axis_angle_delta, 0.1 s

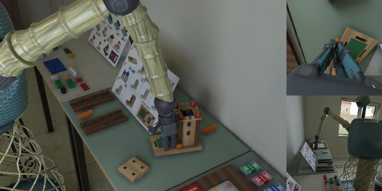R 625 -487 77, 9 -3 -100, 27 96 -1, 7. Base. Camera -11 -1412 1140, 40 71 -58, 87 -50 -2

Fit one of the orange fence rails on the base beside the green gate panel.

position: 0.1 3.4 -0.8; rotation: 0.00 0.00 -1.00 4.0; gripper: 0.0
base: 0.0 0.0 0.0
